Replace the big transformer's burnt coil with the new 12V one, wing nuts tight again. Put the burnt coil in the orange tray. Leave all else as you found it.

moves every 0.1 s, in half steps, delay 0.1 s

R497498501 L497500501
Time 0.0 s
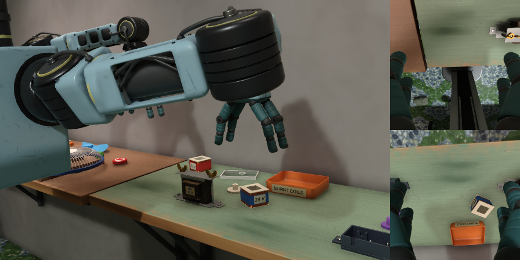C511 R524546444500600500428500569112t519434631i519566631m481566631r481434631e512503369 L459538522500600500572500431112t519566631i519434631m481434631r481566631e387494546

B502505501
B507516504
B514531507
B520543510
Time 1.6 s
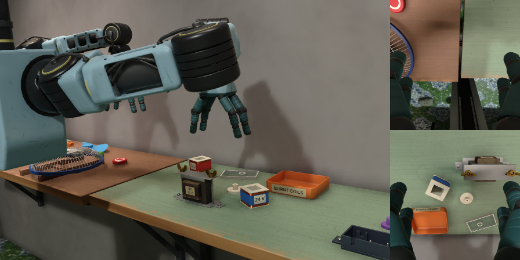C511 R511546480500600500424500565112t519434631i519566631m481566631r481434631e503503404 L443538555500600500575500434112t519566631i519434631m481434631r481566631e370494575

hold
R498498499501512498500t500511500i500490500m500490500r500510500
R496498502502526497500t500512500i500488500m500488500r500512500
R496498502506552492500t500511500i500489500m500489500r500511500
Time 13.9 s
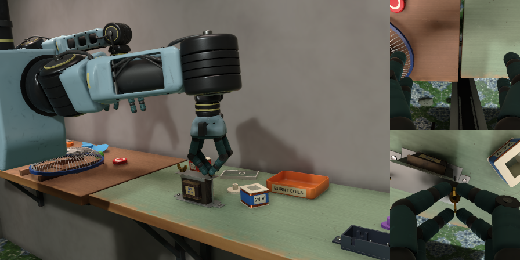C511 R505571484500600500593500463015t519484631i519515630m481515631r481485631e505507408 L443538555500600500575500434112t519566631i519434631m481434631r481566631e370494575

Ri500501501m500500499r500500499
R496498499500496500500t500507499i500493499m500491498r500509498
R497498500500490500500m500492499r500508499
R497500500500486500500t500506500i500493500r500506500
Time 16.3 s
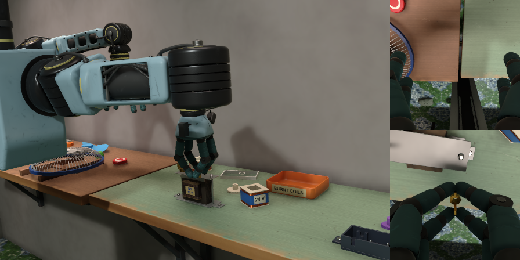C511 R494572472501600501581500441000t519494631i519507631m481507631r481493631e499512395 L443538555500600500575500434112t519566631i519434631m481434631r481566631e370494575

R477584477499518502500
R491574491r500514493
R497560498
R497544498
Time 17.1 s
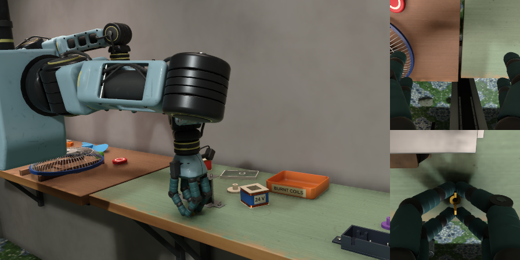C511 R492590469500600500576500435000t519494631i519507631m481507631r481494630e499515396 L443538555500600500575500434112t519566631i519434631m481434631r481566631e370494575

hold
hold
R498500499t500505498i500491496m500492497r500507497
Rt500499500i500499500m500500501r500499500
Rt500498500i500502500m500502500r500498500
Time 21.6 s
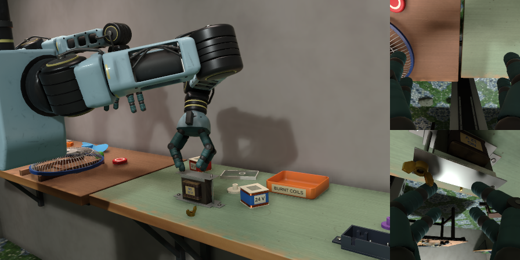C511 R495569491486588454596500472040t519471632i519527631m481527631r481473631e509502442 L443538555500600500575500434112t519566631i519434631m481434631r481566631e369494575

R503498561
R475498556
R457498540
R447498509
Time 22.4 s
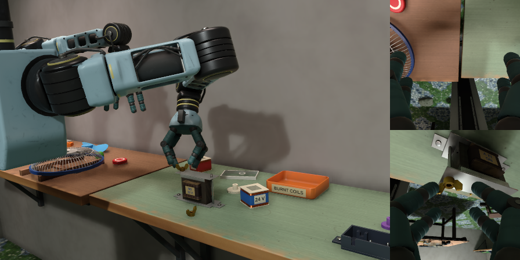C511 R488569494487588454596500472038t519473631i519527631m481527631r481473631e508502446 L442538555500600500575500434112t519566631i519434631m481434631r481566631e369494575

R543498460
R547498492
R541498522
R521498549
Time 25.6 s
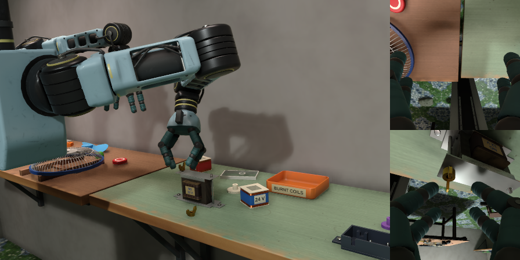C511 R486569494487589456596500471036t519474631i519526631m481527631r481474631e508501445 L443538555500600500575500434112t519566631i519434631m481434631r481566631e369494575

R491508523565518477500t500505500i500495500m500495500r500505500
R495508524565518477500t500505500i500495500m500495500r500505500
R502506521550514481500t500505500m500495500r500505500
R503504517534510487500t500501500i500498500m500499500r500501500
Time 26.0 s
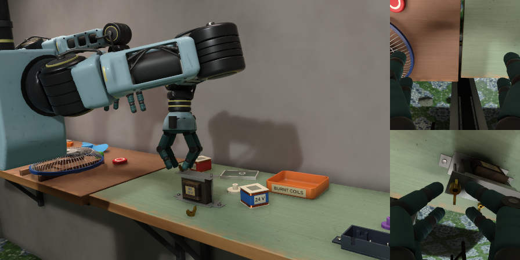C511 R486571499497600492592500462021t519481631i519518631m481521631r481480631e509502431 L443538555500600500575500434112t519566631i519434631m481434631r481566631e369494575

R503502510519506491500t500504499i500493498m500493498r500506498
Rt500501500i500499500m500499500r500501500
Rt500505499i500493498m500493498r500506498
Rt500507497i500490496m500489496r500511496
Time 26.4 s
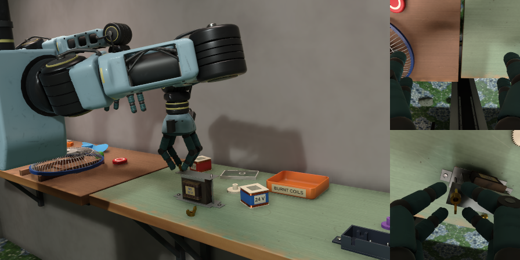C511 R486571500501600500591499459015t519483631i519515631m481517630r481483630e509502429 L443538555500600500575500434112t519566631i519434631m481434631r481566631e370494575

Rt500500501i500502501m500500501r500500501
Rt500502501i500498501m500499501r500501501
R498498499502502501500m500501503r500499503
R500498497t500504500m500498501r500502501
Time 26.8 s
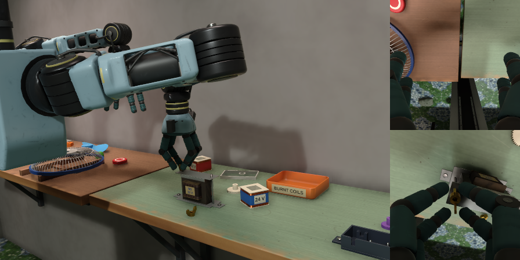C511 R486571500500600500591500459009t519487631i519511631m481513631r481487630e509502428 L443538555500600500575500434112t519566631i519434631m481434631r481566631e370494575

R500498497500504500500t500505500i500496501m500496501r500503501
R498498499500502500500m500495500r500504500
Rt500504500i500496500m500495500r500505500
Rt500505500i500495500m500495500r500505500
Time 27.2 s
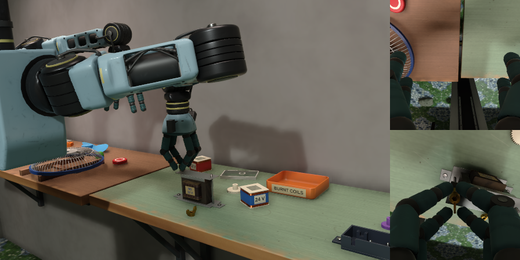C511 R487571500500600500591500458001t519491631i519508632m481509631r481490631e509503428 L443538555500600500575500434112t519566631i519434631m481434631r481566631e370494575

Rt500499500i500499500m500495500r500505500
Rt500502499i500496498m500497499r500502499
Rt500505497i500490495m500491495r500508496
R498500499t500510495i500485492m500486492r500513493
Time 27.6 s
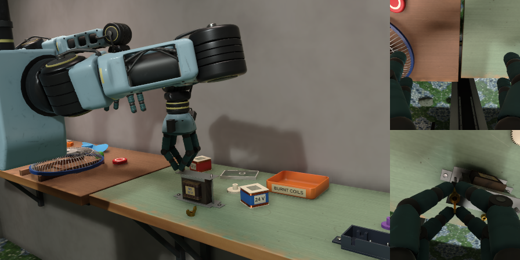C511 R487571500500600500591500458000t519492631i519507631m481507631r481492631e509503428 L443538555500600500575500434112t519566631i519434631m481434631r481566631e370494575

Rt500508496i500488494m500489494r500511494
Rt500507497i500489495m500490495r500510495
hold
R498496499
R497486498
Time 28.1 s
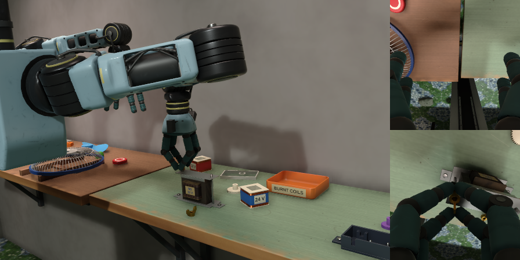C511 R487571500500600500591500458000t519492630i519507631m481506631r481493630e509503428 L443538555500600500575500434112t519566631i519434631m481434631r481566631e370494575

R493474495500502500500
R483468483500508500500
R470474466500518500500e496488475
R450496445499530502500
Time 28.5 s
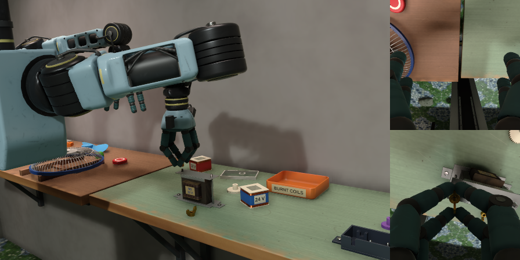C511 R485567499500600501589500455000t519492630i519507631m481506631r481493630e509501425 L443538555500600500575500434112t519566631i519434631m481434631r481566631e370494575

R438524432497536500500
R439556435497534500500t500508497i500487494m500489495r500511495
R451580448497528500500t500509497i500486493m500487494r500513494
R470586469500518500500t500510496i500484492m500485493r500515493
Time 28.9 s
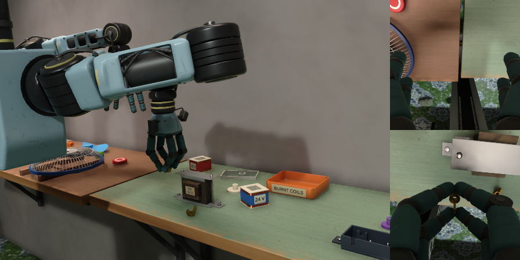C511 R476572488500600500579500439000t519492630i519507631m481506631r481493630e508504420 L443538555500600500575500434112t519566631i519434631m481434631r481566631e370494575

R484580484
R493566493
R495552497r500514493e503512517
R498536499
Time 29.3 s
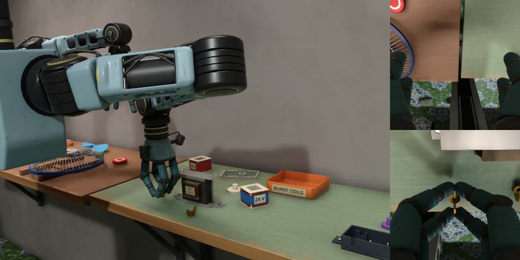C511 R473586485500600500575500434000t519493631i519507631m481506631r481493630e509509422 L443538555500600500575500434112t519566631i519434631m481434631r481566631e370494575

R498524499500500500500
R498512499t500508496i500486493m500488494r500512494
Rt500507497i500489495m500491495r500510495
hold
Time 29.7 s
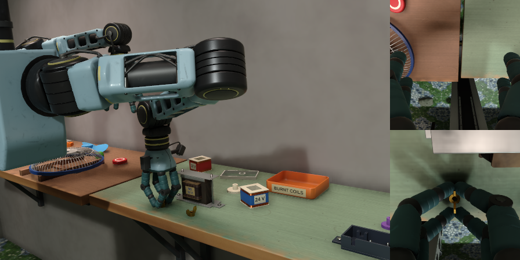C511 R473590485500600500575500434000t519493631i519507631m481506631r481493630e509509423 L443538555500600500575500434112t519566631i519434631m481434631r481566631e370494575

hold
Rm500490495
Rt500505498i500491496m500492497r500507497
Rt500502499i500497499m500497499r500502499
R498502499t500499500i500501500m500501500r500499500
Rt500497500i500503500m500503500r500497500
R498498499t500495500i500505500m500505500r500495500
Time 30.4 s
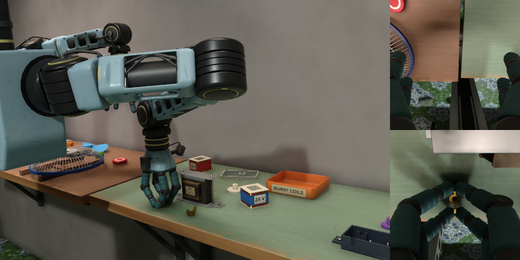C511 R473590485500600500575500434000t519492631i519508631m481508631r481492631e509509423 L443538555500600500575500434112t519566631i519434631m481434631r481566631e370494575

R498484499t500482500i500518499m500518500r500482500
R500464500500498500500t500475500i500526499m500526500r500475500
R503434502500488500500t500480500i500522500m500522500r500479500
R512408504500472500500i500513500
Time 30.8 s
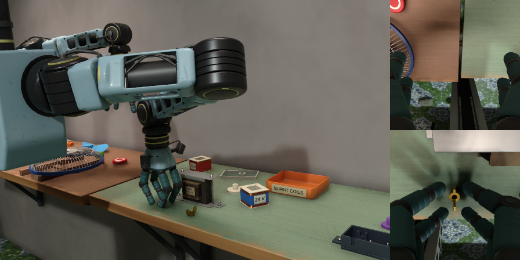C511 R473587485500600500576500435037t519472631i519526631m481525631r481475631e509508421 L443538555500600500575500434112t519566631i519434631m481434631r481566631e370494575

R526394508500446500500
R536396511500422500500
R546422515500404500500e494478484
R550450516500394500500e495484497
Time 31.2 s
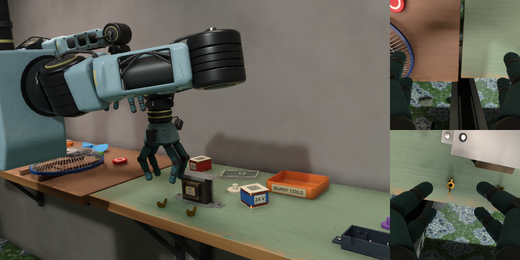C511 R478570487500600500593500463051t519466631i519534631m481534631r481466631e507504416 L443538555500600500575500434112t519566631i519434631m481434631r481566631e370494575

R553478518500390500500e499494502
R553492518500390500500e502500501
R553498515500392500500e501500506
R551502514501396498500
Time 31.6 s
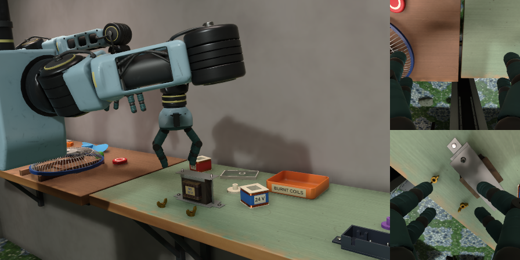C511 R487565490499600500596501527051t519466631i519534631m481534631r481466631e507503416 L443538555500600500575500434112t519566631i519434631m481434631r481566631e370494575

R542516513501410498500
R532534510501428498500
R520546507501454498500
R509548501501476498500
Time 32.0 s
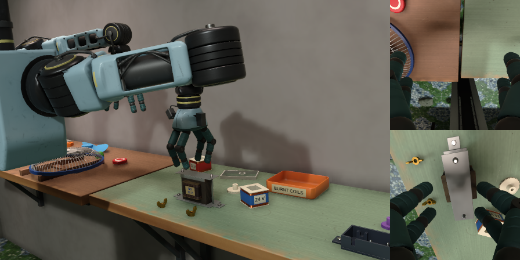C511 R495569492499600500570501571051t519466631i519534631m481534631r481466631e508505417 L443538555500600500575500434112t519566631i519434631m481434631r481566631e370494575

R503538500
R498524499
R497512500
hold
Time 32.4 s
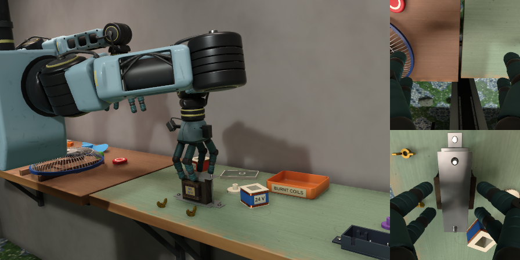C511 R496575492500600500565500576051t519466631i519534631m481534631r481466631e508506418 L443538555500600500575500434112t519566631i519434631m481434631r481566631e370494575

hold
hold
R498498499t500505500i500495500m500495500r500505500
R500498497
Ri500495500m500495500
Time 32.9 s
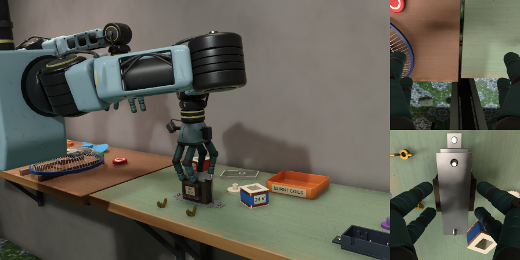C511 R496576492500600500566500576048t519468631i519532631m481533631r481468631e508506418 L443538555500600500575500434112t519566631i519434631m481434631r481566631e370494575

Rt500505500i500495500m500495500r500505500
Rt500505500i500495500m500495500r500505500
Rt500505500i500495500m500495500
Rt500505500i500495500m500495500r500505500
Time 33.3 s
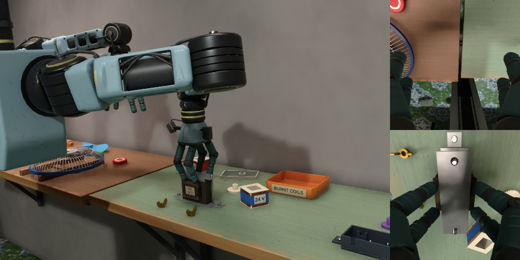C511 R496576492500600500566500576036t519474631i519527631m481527631r481473631e508506418 L443538555500600500575500434112t519566631i519434631m481434631r481566631e370494575

Rt500505500i500495500m500495500r500505500
Rt500499500i500499500m500499500
Rt500504499i500492498m500493498r500506499
Rt500509497i500484495m500485495r500513496
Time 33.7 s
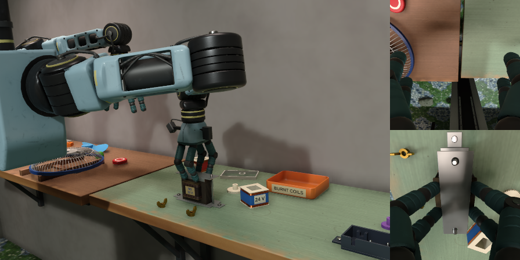C511 R496576492500600500566500576034t519475631i519525632m481525631r481476631e508506418 L443538555500600500575500434112t519566631i519434631m481434631r481566631e370494575

Rt500514495i500478492m500479492r500519493
Ri500480493m500480493r500519493
R497496498m500481494
R497484498i500480493
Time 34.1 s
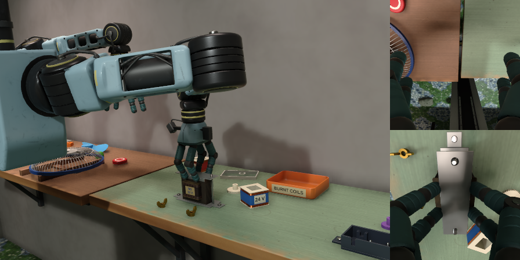C511 R496576492500600500566500576030t519477630i519524631m481524631r481477631e508506418 L443538555500600500575500434112t519566631i519434631m481434631r481566631e370494575

R500468497
R505452489
R513444475
R527458448
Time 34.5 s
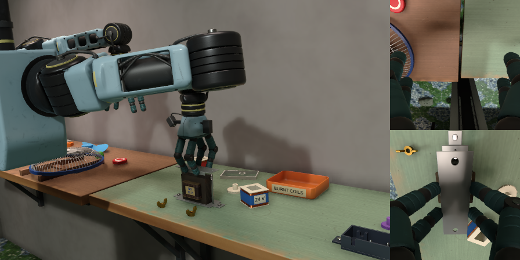C511 R497569491500600500565500576030t519477630i519524631m481524631r481477631e507506415 L443538555500600500575500434112t519566631i519434631m481434631r481566631e370494575

R543476422
R555492402
R559500392
R560516391
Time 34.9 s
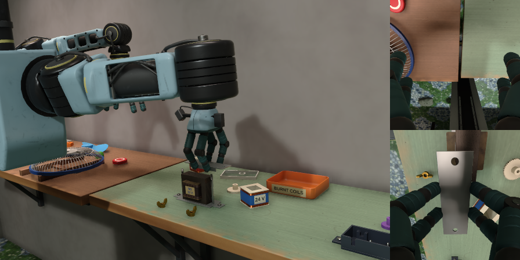C511 R506566476500600501566499576030t519477630i519524631m481524631r481477631e501511399 L443538555500600500575500434112t519566631i519434631m481434631r481566631e370494575

R558536394
R553560405
R542580420497500498500e456528454
R529586445
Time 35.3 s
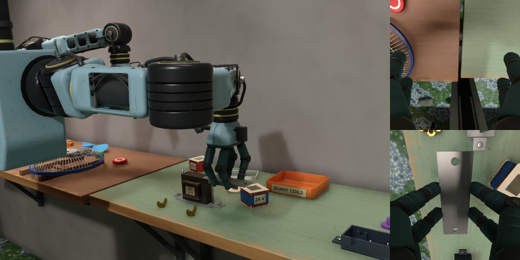C511 R515575459499600501566500576030t519477630i519524631m481524631r481477631e491516386 L443538555500600500575500434112t519566631i519434631m481434631r481566631e370494575

R516582467
R506568485
R500554493
R498536496
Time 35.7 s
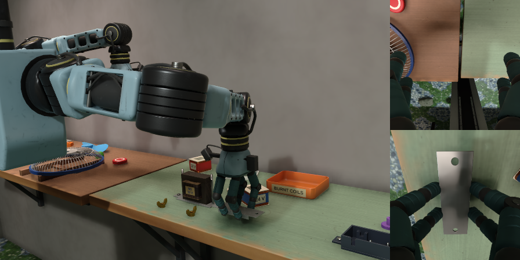C511 R518588455500600500565500576030t519477630i519524631m481524631r481477631e490518385 L443538555500600500575500434112t519566631i519434631m481434631r481566631e370494575

R498524499
hold
R497504500
hold
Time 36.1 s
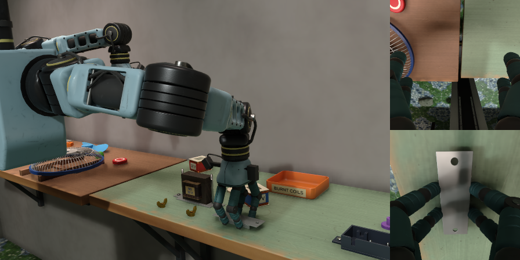C511 R518591455500600500566500576030t519477630i519523631m481524631r481477631e490517385 L443538555500600500575500434112t519566631i519434631m481434631r481566631e370494575

hold
Rt500506498i500490497m500490497r500510497
R497504500t500501500i500501500m500501500r500501500
Rt500498500i500502500m500502500r500498500
R496500499t500496500i500504500m500504500r500496500
R496486499t500493500i500507500m500506500r500493500
